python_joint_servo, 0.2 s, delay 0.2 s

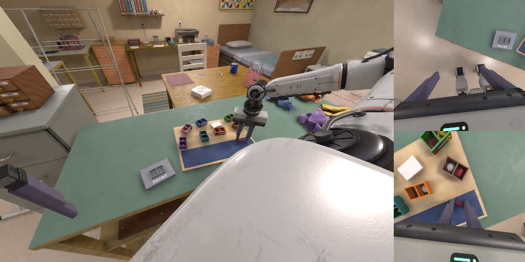R joints 48 111 -73 114 -86 64 69, 254 -537 22, 0 0 -100, -91 -42 0, 31. L joints 108 34 -82 116 -69 99 -95, 350 106 225, 0 0 -100, 0 -100 0, 128. Torso joints 321. Base. Head -48 43. Camera 125 -62 495, 48 -54 -68, -75 -66 0
right.servo_j([0.845, 1.939, -1.277, 1.992, -1.501, 1.116, 1.212])
right.gripper.move(0.031)
left.servo_j([1.878, 0.595, -1.434, 2.027, -1.202, 1.728, -1.661])
left.gripper.move(0.128)
torso.move(0.321)
base.move(0.000, 0.000, 0.000)
head.move(-0.844, 0.754)

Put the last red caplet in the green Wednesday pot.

right.servo_j([0.849, 1.935, -1.256, 1.977, -1.489, 1.140, 1.228])
right.gripper.move(0.017)
head.move(-0.843, 0.754)
